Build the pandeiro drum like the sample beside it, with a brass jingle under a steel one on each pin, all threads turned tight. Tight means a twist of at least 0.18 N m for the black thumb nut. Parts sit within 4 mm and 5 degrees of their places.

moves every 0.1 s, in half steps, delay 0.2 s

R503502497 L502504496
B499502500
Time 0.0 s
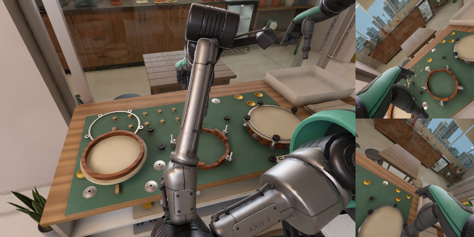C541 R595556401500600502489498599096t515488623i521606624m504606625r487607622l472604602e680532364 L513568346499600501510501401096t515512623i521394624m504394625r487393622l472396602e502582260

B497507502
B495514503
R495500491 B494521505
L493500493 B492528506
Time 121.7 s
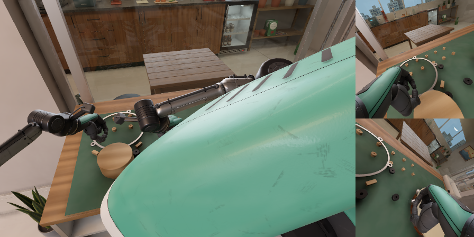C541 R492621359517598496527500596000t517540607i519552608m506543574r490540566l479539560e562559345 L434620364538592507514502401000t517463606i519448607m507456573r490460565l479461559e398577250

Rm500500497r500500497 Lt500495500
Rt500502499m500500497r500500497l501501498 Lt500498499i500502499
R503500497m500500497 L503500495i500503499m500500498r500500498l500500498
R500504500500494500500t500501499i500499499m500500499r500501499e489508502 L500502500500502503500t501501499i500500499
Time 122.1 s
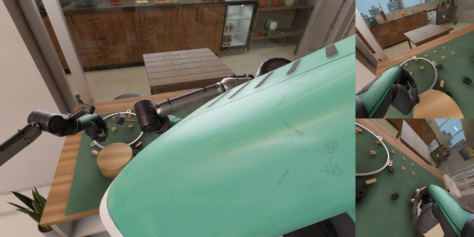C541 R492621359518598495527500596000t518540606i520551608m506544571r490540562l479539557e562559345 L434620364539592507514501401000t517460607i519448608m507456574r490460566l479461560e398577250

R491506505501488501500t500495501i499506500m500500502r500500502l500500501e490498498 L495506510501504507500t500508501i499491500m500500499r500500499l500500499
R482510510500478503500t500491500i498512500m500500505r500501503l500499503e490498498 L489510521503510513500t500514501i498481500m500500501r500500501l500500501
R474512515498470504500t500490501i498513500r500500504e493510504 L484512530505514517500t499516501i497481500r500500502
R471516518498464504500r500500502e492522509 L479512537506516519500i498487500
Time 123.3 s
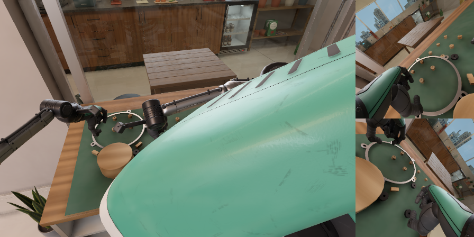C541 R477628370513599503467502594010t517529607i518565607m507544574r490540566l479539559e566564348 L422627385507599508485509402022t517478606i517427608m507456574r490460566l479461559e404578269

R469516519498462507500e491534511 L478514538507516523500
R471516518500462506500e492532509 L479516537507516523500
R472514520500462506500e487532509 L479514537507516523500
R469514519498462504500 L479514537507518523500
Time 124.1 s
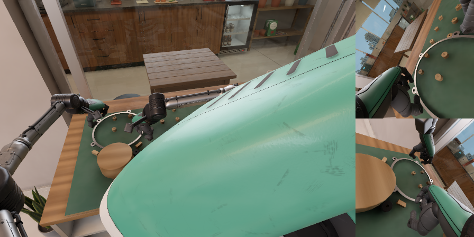C541 R464634380505600505423501564010t517529607i518565607m507544574r490540566l479539559e567573350 L412633403480596517458508409022t517478606i517427608m507456574r490460566l479461559e414584285

R480510510498474504500 L505508514505514514500
R488508505500484503500 L513504502502510509500
hold
hold
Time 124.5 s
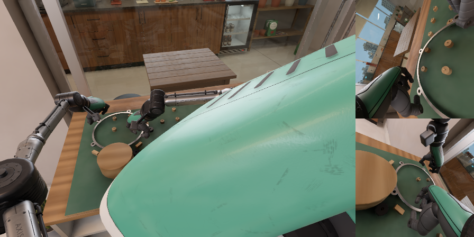C541 R459636383502600505413500549010t517529607i518565607m507544574r490540566l479539559e565577351 L408635409472594521451505413022t517478606i517427608m507456574r490460566l479461559e420586291

hold
L529498488501506501500
hold
R503502497 L529500488501504501500
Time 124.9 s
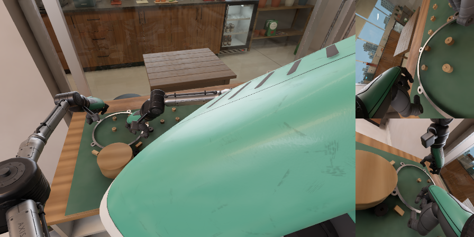C541 R459636383502600505413499549010t517529607i518565607m507544574r490540566l479539559e565577351 L407635409471593522451505413022t517478606i517427608m507456574r490460566l479461559e420587291

R503512497501498501500 L525508486503500503500
R502522496503496503500 L521516484503498503500
R502528496 L522522486
R500522497t500503500i500497500 L523518487t500497500i500503500
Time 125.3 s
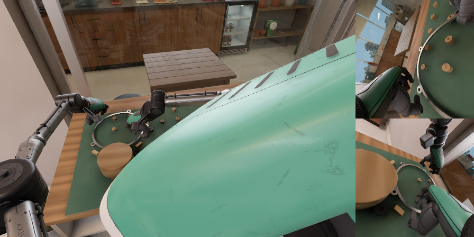C541 R459638383501600506412498548010t517529607i518565607m507544574r490540566l479539559e566578352 L407637408470593522453506412022t517478606i517427608m507456574r490460566l479461559e418587290

R502514496t500505500i500495500e472520501 L523512487t501495500i501505500
R502506496e473512500
Ri501495500e476514500 Lt500497500i500505500
Ri501495500 L525498489i500505500
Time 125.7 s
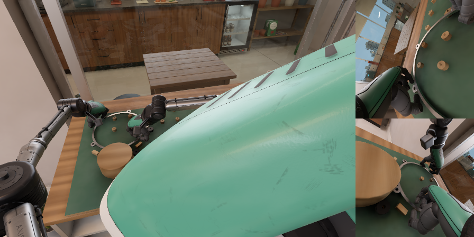C541 R459641383501600506412498547005t517533607i518562608m507544574r490540566l479539559e566580352 L406640408470593522454506411017t517475606i517431608m507456574r490460566l479461559e418588290

Rt500501500i501495500 Lt500499500i501505500
Rt500502500i500495500 Lt500498500i500505500
Rt500503500i500495500 Lt501497500i501505500
Rt500501500i500495500 Lt500496500i500505500
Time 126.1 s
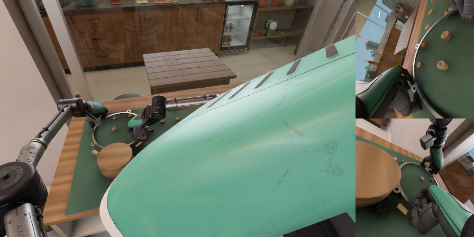C541 R459641384501600506412498547000t517535607i519556608m507544574r490540566l479539559e566579352 L406640408470593522454506412011t517472606i518437608m507456574r490460566l479461559e418588290

Rt501502498i501497498r500500499 Lt500501500i500501500
Rt501507495i501494495m500500497r500500497l500500498 Lt500496498i501504497m500500499r500500499l500500499
Rt501512493i502490493l501500497 Lt501491496i502509495m500500497r500500497l501500497
Rm500500497r500500497 Lt501487495i502511494
Rt501512494i502490494m500500497r500500497l501501497 Lt501489495m500500497r500500497
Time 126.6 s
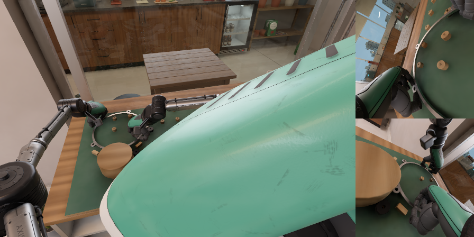C541 R459641384501600506412498547000t518536606i519553607m507544572r490540564l479539558e566579352 L406640408469593522454506411007t517470606i518440607m507456572r490460565l479461558e418588290

Rm500500497 Lt501488494i502512494m500500497r500500497l501500498
Rm500500497r500500497l500500498 Lt501488495m500500497l500500498
R502494496501500499500m500500497r500500497l500500498 L526492487499504501500m500500497r500500497l500500498
R502484496 L528482489m500500497r500500497l500500498e546506540
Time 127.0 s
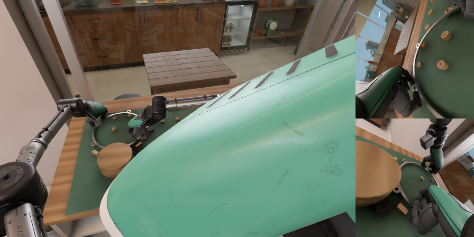C541 R459641383501600506412498547000t518536606i519552607m507544569r490540561l479540555e566579352 L406640408469593522454506412005t517468606i518440607m507456569r490460562l479461556e418588290

R500468497500500500500m500500497r499501497l500501498 L529466490497506503500
R500452497497500503500 L532450491496506504500m500500497r500499497l500499498
R501442499494500502500 L538444488493506504500
R507438499493500501500m500501498r500501499l500501499 L541440485493506504500
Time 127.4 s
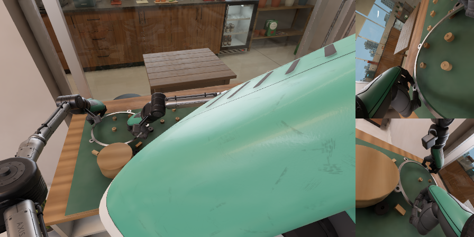C541 R459637384501600506412498547000t518536606i519552607m507544565r490541558l479540553e566578351 L406636409469593520454504411004t517467606i518440608m507456566r491460559l479461553e419586290

R520444496496498501500 L549446480494504502500i503512493m500499498r499499499l500499499
R537456491499494501500 L555458472497498503500
R553468488499492501500i502491495r500501499e530502500 L559468464500494503500
R569476484500490500500 L568474459501490501500i500513493r500498499l500499499e504478499
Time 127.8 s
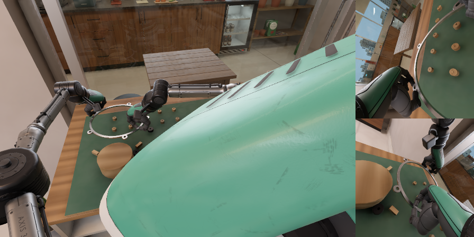C541 R463626383499600503411498546000t518536606i519552607m507545563r490542557l478542551e571575351 L409625407467593516456499410005t517467606i520440608m507455563r490458557l478459551e421579291

R580480482499488499500 L582480457500490500500
R595488480499486499500 L595488453500488500500
R602494482499486499500 L601494451500486500500
R604498482500486500500 L602500449500486500500
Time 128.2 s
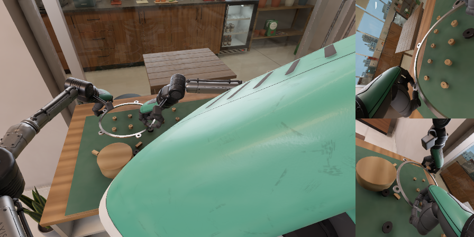C541 R476622381499600503408498540000t518536606i519552607m507545563r490542556l478542551e582573350 L420621402466593514462500408004t517467606i518441608m507455562r490457556l478458551e417573286

R603498481499486499500 L603500451499486501500e530482522
R605498479499484499500 L603500451499486501500e535482528
R605498479499484499500 L605498449500486500500e539482529
R603500481499484501500 L605500449500486500500e542486532
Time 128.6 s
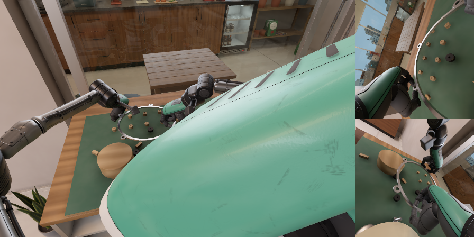C541 R499622377499600503405498530000t518536606i519552607m507545563r490542556l478542551e606578342 L442621392464593510473500404004t517467606i518441608m507455562r490457556l478458550e418563283

R603502481497486500500 L605506449499486499500e547490538
R602498482499486499500 L606498454500488500500e550490538
R602498479499484499500 L606500451500488500500
R602498479499484499500 L608500450500486500500
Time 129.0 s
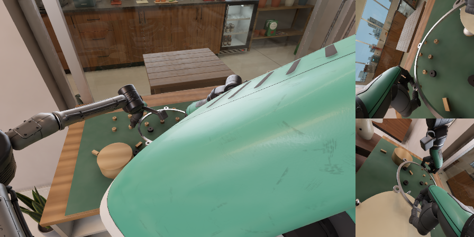C541 R517622374498600502402498522000t518536606i519552607m507545563r490542556l478542551e619583334 L458621384464593507481500402004t517467606i518441608m507455562r490457556l478458550e423558284

R602498482500484500500 L606502451499486499500
R596498482500486500500 L602502452499486501500e567498542
R589500483499486499500 L596502455500488500500e567500539
R573502483499490499500 L582504462500492500500
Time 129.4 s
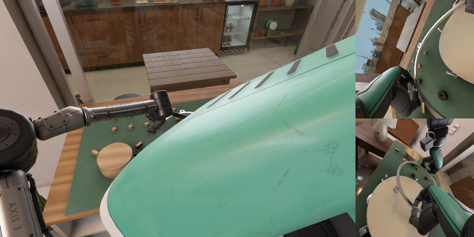C541 R540622371498600503401498511000t518536606i519552607m507545563r490542556l478542551e634588316 L480622375463593503492500400004t517467606i518441608m507455562r490457556l478458550e435553290

R556506485 L567508473
R543508486 L555508481t503491495
R538508485 L548510482
R525506489 L533506486
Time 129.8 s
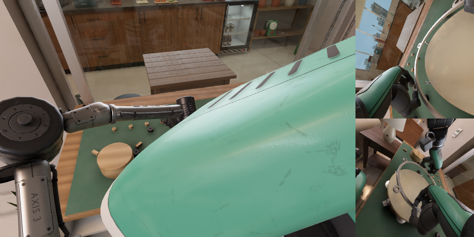C541 R552623368499600502400498507000t518536606i519552607m507545563r490542556l478542551e638591307 L493623370463593502496500400004t517467606i518441608m507455562r490457556l478458550e443552294

R510502494 L522502491
hold
hold
hold
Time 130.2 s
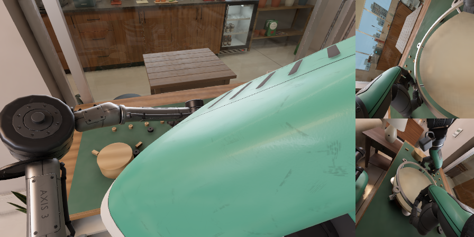C541 R556624367499600502400499506000t518535606i519552607m507545563r490542556l478542551e640591304 L496624369463593502496500400004t518467606i518441608m507455562r490457556l478458550e446552295

R499500496504500502500 L506498498503500500500
R499500499505500503500 L506496500507502502500
R500500500508500503500 L504496502508502503500
R501502501507500502500 L506496500507502502500
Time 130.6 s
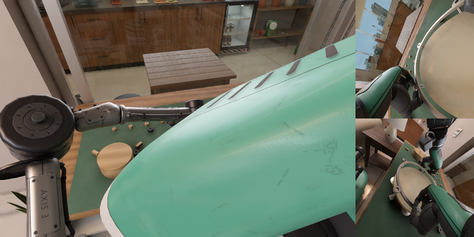C541 R556624367498600504400498507000t518536606i519552607m507545563r490542556l478542551e640591303 L496623369462593504496502400004t518467606i518441608m507455562r490457556l478458550e446552295

L504498499
R499500499501500501500
Rt502513493
hold
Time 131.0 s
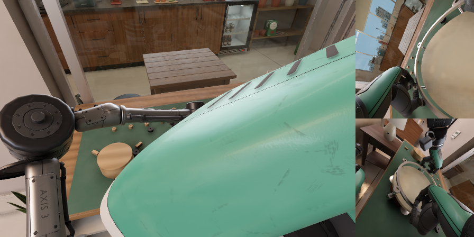C541 R556624368497600507400497507000t518536606i519552607m507545563r490542556l478542551e640592302 L496623370462592507495505400003t519466606i518442608m507455562r490457556l478458550e446552295

hold
R499504496 L504504496
R499508499 L503510497
R499512499 L503514497
R500514497 L503514497t500492496i503512492
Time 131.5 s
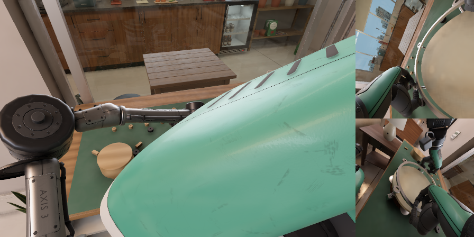C541 R556625368497600507400496507000t518536606i519552607m507545563r490542556l478542551e640592302 L496624370462592507495505400003t519466606i518442608m507455562r490457556l478458550e446552295

R500514494 L504514496e506518513
R500512494 L504512496
L509506495t503489496i498510495
hold
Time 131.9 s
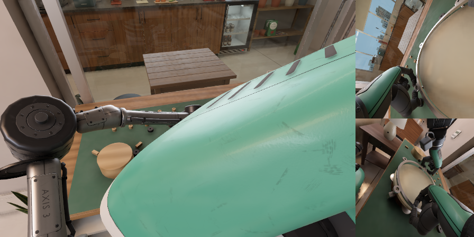C541 R556628369497600507400496507000t518535606i519551607m507545563r490542556l478542551e640592301 L495627371462592506496505400000t516465605i524448604m507455562r490457556l478458550e446553295

R497500497
L509502495t504489495i501507497
hold
R499500496 L507504496t502494497i500504498
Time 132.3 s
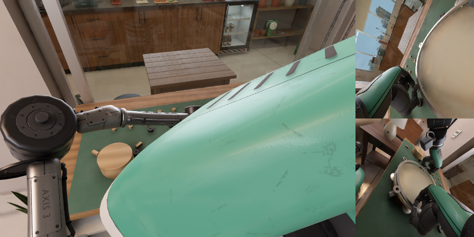C541 R556628369497600507400496507000t518535606i519551607m507545563r490542556l478542551e640592301 L495627371462592507496505400000t516463605i520449605m507455562r490457556l478458550e446553295

L506504498t500503501i498499500
R500500494 L504504499t500504501i498498500
L503504500501500501500t501504501i499497500
Lt502504500i500497500
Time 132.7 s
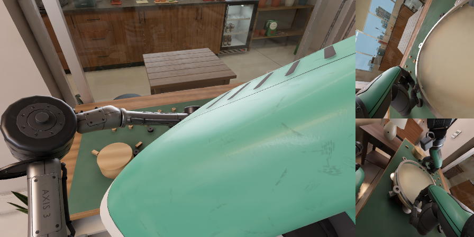C541 R557628369497600507400496507000t518535606i519551607m507545563r490542556l478542551e640592301 L495627371462592507495505400000t514463605i520449605m507455562r490457556l478458550e446553295

L502502496t502504501i500497500
Lt502510501i498489501m500501504r500502504l500501503
Lt502517500i497483502m500502507r500501503
L500500497t502518500i498483502m500501508r500502507l501502506
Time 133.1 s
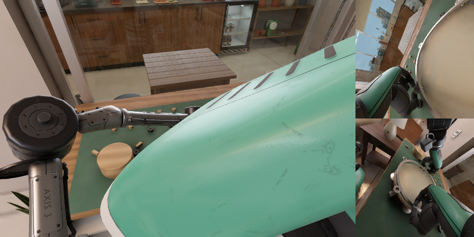C541 R557628369497600507400496507000t518536606i519552607m507545563r490542556l478542551e641592301 L495627371461592507495506400004t515469606i519444605m507455563r490457556l478458551e446553295

Lt501509500i499490501m499501507r500500504l500501503
L497500497t500500501m499500505r500500504
R502500496500502500500 Lt500497500r500500502l500500502
Lt500497500i500499500r500500502
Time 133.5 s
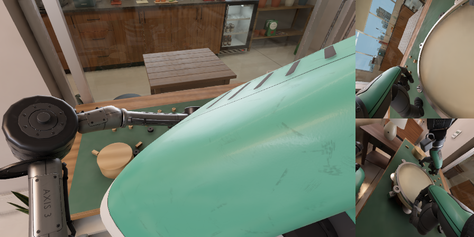C541 R556628368497600507400496507000t518537606i519552607m507545563r490542556l478542551e640592301 L495627371461592507495506400026t517483607i517428607m506457572r490459562l478460556e446553295

L500500497
L500492497m500500501r500501501l501500502
L500480497r500501501
L497468497r500501501
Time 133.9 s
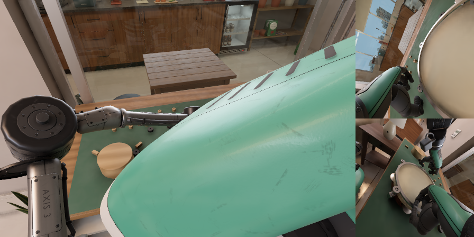C541 R556628368497600507400496508000t518537606i519552607m507545563r490542556l478542551e641592301 L494627371461592507495506400023t517480607i517427607m506457574r490459565l478460558e446553295

L497460497l500501501
L497460497r500500501
L497464497
L499474496
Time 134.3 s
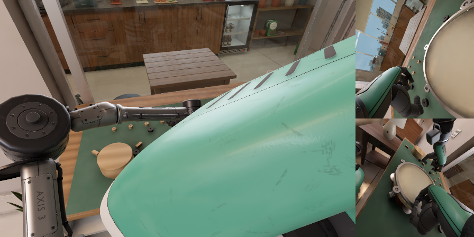C541 R556628368497600507400496508000t518537606i519552607m507545563r490542556l478542551e641592301 L494619371461592507495506400023t517480607i517427607m506457574r490460566l479461560e444551293

hold
hold
hold
hold
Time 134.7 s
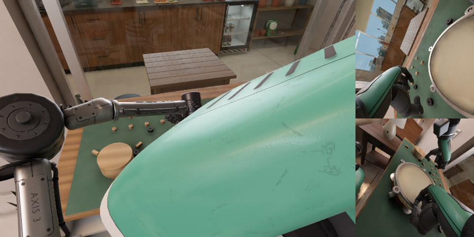C541 R556628368497600507400496508000t518537606i519552607m507545563r490542556l478542551e641592301 L493616371461592507495506400023t517480607i517427607m506457574r490460566l479461560e444550292

hold
R502498496
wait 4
Rt501509495i501492495
Rt500503499i500497499
Rt500499500i500501500
Rt500499500
Rt500498499i500502499
Rt500498499i500502499
Rt500494500i499507499m500500502r500499501l500499501
Rt499489501i498513500m500499506r500497503l500498504
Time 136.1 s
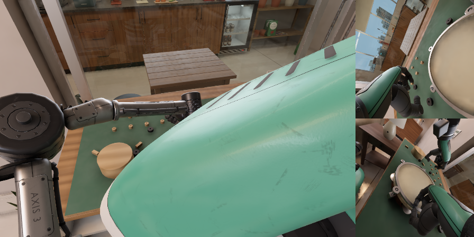C541 R556628368497600507400496508001t518534605i519555607m507545563r490542556l478542551e641592301 L493616371461592507495506400023t517480607i517427607m506457574r490460566l479461560e444550292

Rt499492501r500498506l500499503
Rt500497500m500500506l501498503
Rm499500506r500500503l501499504
Rr500500502l501499504
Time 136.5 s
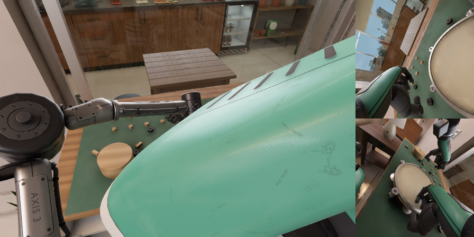C541 R556628368497600507400496508016t517525606i517568607m507544569r490540561l478540555e641592301 L493616371461592507495506400023t517480607i517427607m506457574r490460566l479461560e444550292

Rr500500502l500501503
Rm500500501r500500502l500500502
Rr500500502
Rr500500502
R503498497
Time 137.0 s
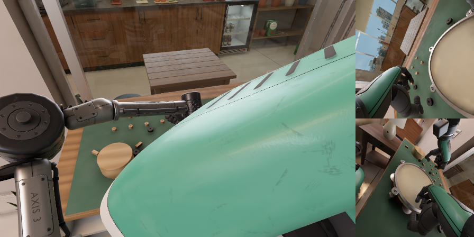C541 R556628368497600507400496508015t517526606i517568607m506544574r490540565l478539559e641592301 L493616371461592507495506400023t517480607i517427607m506457574r490460566l479461560e444550292

hold
R503496497t499497500i499503500
R502484496t499496500i499504500
R502470496
R502458496i500502500
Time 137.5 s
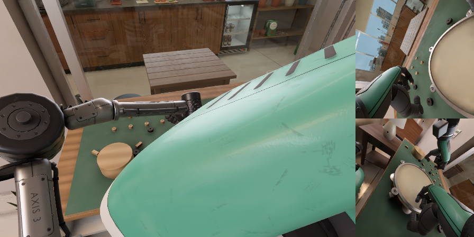C541 R556628368497600507400497508017t517524606i517570607m506544574r490540566l479539559e641592301 L493616371461592507495506400023t517480607i517427607m506457574r490460566l479461560e444550292

R501456499
R501458499
R503464497
R502478496
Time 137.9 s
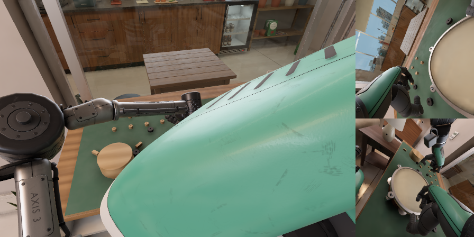C541 R556618368497600507400496508021t516522606i517573608m506544574r490540566l479539559e640591302 L493616371461592507495506400023t517480607i517427607m506457574r490460566l479461560e444550292

R502492496
hold
hold
B499497497
B494490490
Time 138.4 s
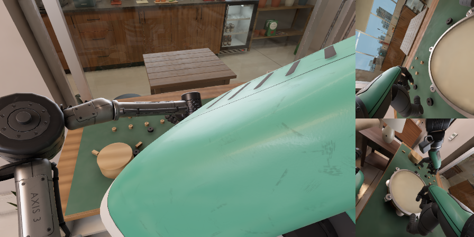C541 R556615368497600507400496508021t516522606i517573608m506544574r490540566l479539559e640591303 L493616371461592507495506400023t517480607i517427607m506457574r490460566l479461560e444550292

B487480479
R510500496501500501500 B481470469
B477464461
B475461459
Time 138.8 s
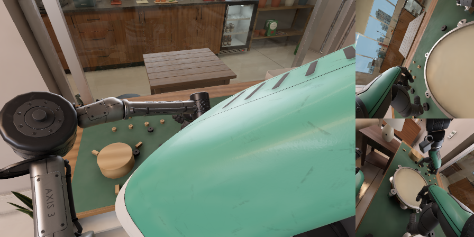C541 R570615365498600507401497513021t516522606i517573608m506544574r490540566l479539559e651591296 L507616372462592509490506401023t517480607i517427607m506457574r490460566l479461560e455550295

B476463460
B480468466
B486477474
B492487486
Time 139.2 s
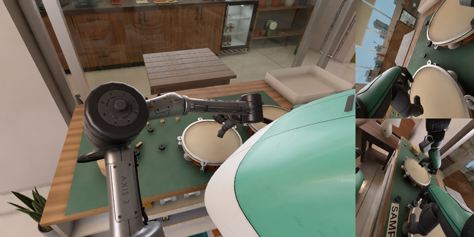C541 R603615356498600508403496523021t516522606i517573608m506544574r490540566l479539559e674591279 L541616370463592513479506402023t517480607i517427607m506457574r490460566l479461560e479550300

hold
hold
hold
hold
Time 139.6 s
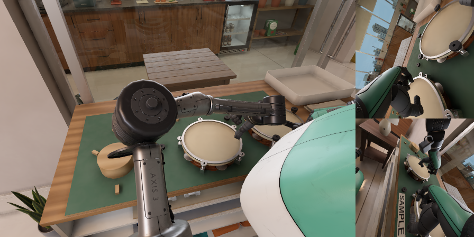C541 R609615354498600508403496526021t516522606i517573608m506544574r490540566l479539559e679591275 L548616369463592514477506403023t517480607i517427607m506457574r490460566l479461560e485550300

hold
hold
hold
R497502497 L497502497
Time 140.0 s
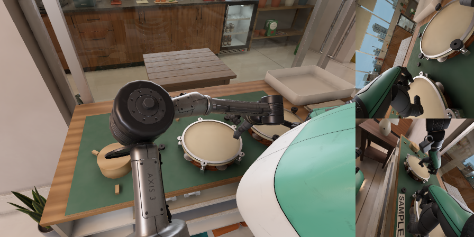C541 R609615354498600508403496526021t516522606i517573608m506544574r490540566l479539559e679591275 L548616369463592514477506403023t517480607i517427607m506457574r490460566l479461560e485550300

Lt500501501i499499503m500500501
Lt501506509i500491511m500498513
Lt501517516i501479517m499488534
R502500496 Lt499527515i504473513m499458547
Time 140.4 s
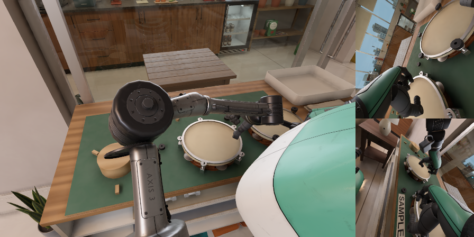C541 R609616354498600508403496526021t516522606i517573608m506544574r490540566l479539559e679591275 L548616369463592514477506403024t517480607i516426610m506457575r490460566l479461560e484550300

Lt500525508i507479505m501445536
Lt499516501m502451516
Lt498507499i504497499m501472502
hold
